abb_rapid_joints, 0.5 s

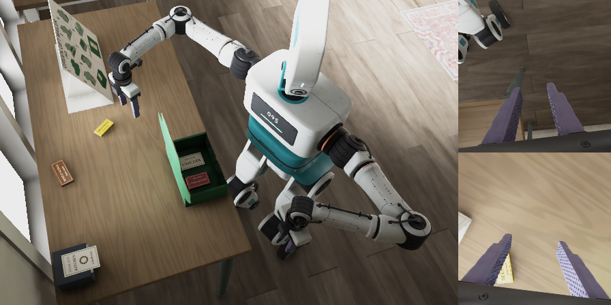R joints 102 86 -103 96 92 -89 7, 387 -515 106, -1 1 -100, -4 100 1, 73. L joints 122 72 -115 132 101 -88 37, 329 290 152, 1 0 -100, 34 94 0, 40. Torso joints 340. Base. Camera 868 493 1514, -39 -36 -85, -74 67 6
T_ROB_R: MoveAbsJ [101.8,86.1,-102.6,96.0,91.5,-89.5,7.4], vmax, fine, tool0;
T_ROB_R: g_MoveTo 72.9;
T_ROB_L: MoveAbsJ [122.1,72.4,-115.0,131.7,100.6,-88.0,37.0], vmax, fine, tool0;
T_ROB_L: g_MoveTo 40.4;
Set_torso [339.9];
Set_base [0.0,0.0,0.0];

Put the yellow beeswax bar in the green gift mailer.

T_ROB_R: MoveAbsJ [95.7,64.9,-105.7,59.3,97.5,-82.1,-22.4], vmax, fine, tool0;
T_ROB_R: g_MoveTo 75.9;
T_ROB_L: MoveAbsJ [121.9,72.6,-115.2,132.0,100.2,-87.7,37.1], vmax, fine, tool0;
Set_torso [342.3];
